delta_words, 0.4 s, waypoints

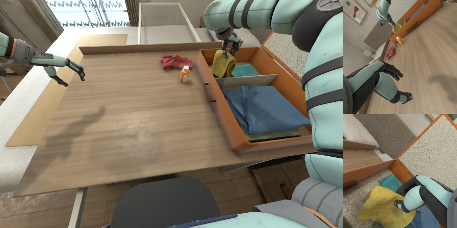R 274 293 537, 13 99 7, 97 -14 21, 6, tips 7 32 102, 18 48 104, 4 52 105. L -354 296 335, 3 100 2, -80 4 -60, 44, tips 12 -11 105, 18 -67 106, 4 -68 105. Base. Head -9 46. Camera 429, 2 84 55, 100 -3 0

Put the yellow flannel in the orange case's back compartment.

R right 149 down 56 away 20 tipaway 3 tipleft 8 close 5t507511496i500494498m500495498 L right 0t500500500i500500500m500500500 B500500500
